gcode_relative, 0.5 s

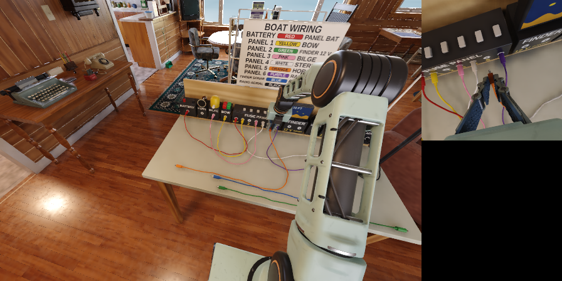R 703 -7 77, 37 -2 -93, -3 -100 1, 13. Base. Camera -1 155 637, 68 17 -72, 24 -97 0

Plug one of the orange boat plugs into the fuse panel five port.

G91 G1 X8.1 Y1.8 Z-5.9 A0.3 B0.1 C1.0 S7.9
